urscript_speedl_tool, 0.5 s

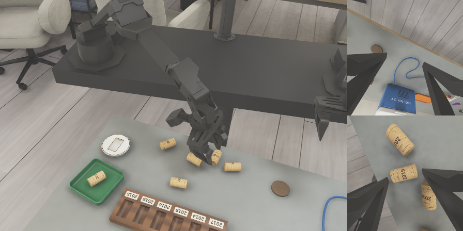R 115 661 538, 25 96 -13, -47 1 -88, 62. L 408 550 496, -5 97 -22, 98 1 -19, 66. Camera 685, 0 69 73, 100 -1 0

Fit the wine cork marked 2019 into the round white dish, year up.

speedl(in_tool([0.002, 0.001, 0.004, 0.00, 0.01, 0.00]), a=5) # right
rq_move(106) # right
speedl(in_tool([0.000, 0.000, 0.000, 0.00, 0.00, 0.00]), a=5) # left
rq_move(0) # left
